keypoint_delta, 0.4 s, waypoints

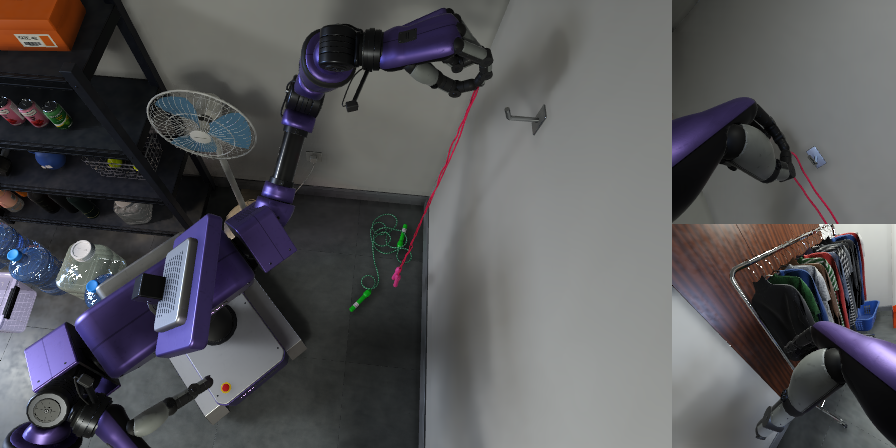R -290 1094 -14, 84 46 29, 31 3 -95, 168, tips 26 -19 216, 37 182 218, 7 183 219, -22 184 213, -49 181 180. L 328 749 708, 82 58 -7, -57 82 5, 0, tips 30 -71 197, 33 -91 199, 11 -79 110, -18 -76 98, -39 -73 89. Camera 2328, 0 91 42, 100 0 0

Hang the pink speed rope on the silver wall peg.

R500500500t500500500i500500500m500500500r500500500 L500500500t501478489i503521487m500501500r500499500l501500500
